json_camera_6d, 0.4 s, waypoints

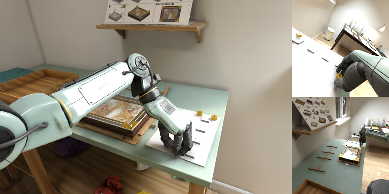R 85 149 546, 3 89 46, 80 25 -54, 20, tips 19 36 149, 30 75 150, 8 75 150, -13 49 79. Base. Camera 411, -3 -89 -46
{"arm": {"position": [0.085, 0.149, 0.546], "rotation": [0.597, -0.389, 0.702, 0.802, 0.252, -0.542], "gripper": 0.020, "thumb": [0.019, 0.036, 0.149], "index": [0.030, 0.075, 0.150], "middle": [0.008, 0.075, 0.150], "ring": [-0.013, 0.049, 0.079]}, "base": [0.000, 0.000, 0.000]}

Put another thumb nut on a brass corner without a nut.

{"arm": {"position": [0.085, 0.150, 0.546], "rotation": [0.598, -0.390, 0.700, 0.801, 0.250, -0.544], "gripper": 0.000, "thumb": [0.020, 0.040, 0.148], "index": [0.030, 0.066, 0.150], "middle": [0.008, 0.073, 0.150], "ring": [-0.013, 0.049, 0.079]}, "base": [0.000, 0.000, 0.000]}
